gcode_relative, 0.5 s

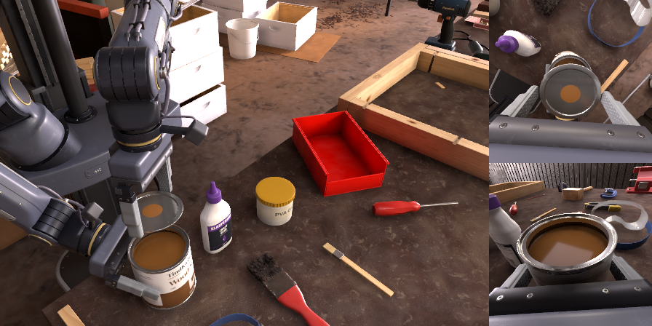R 557 -154 62, 82 48 -31, 50 -87 0, 105. L 549 -150 210, 5 -7 -100, 50 -86 9, 103. Camera 973 -369 663, -54 56 -63, 73 69 -2

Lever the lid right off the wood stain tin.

T1 G91 G1 X0.0 Y0.1 Z0.0 A0.0 B0.0 C0.0 S88.0
T2 G91 G1 X1.1 Y-2.0 Z-19.4 A1.4 B1.1 C0.0 S88.0
